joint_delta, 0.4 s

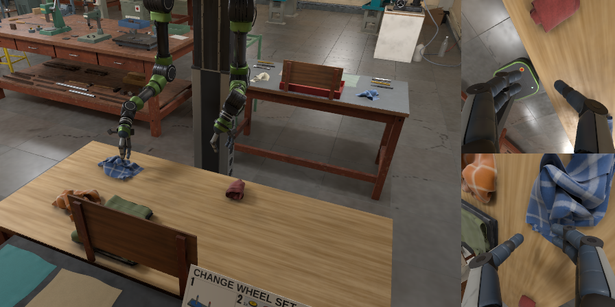R joints 3 -7 87 62 -26 110, 560 -179 891, 45 16 -88, -81 -34 -48, 44, tips 0 -32 145, 12 29 148, -12 30 148. L joints 18 -14 117 29 -76 132, 416 274 973, 0 0 -100, 87 -50 0, 52, tips 0 35 145, 12 -34 146, -12 -35 146. Torso joints 788. Base. Camera 1743 806 1832, -80 -29 -53, -36 93 3

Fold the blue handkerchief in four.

R508528524396339546502t500500500i500502499m500500499 L500500500500500500499t500500500i500500500m500500500
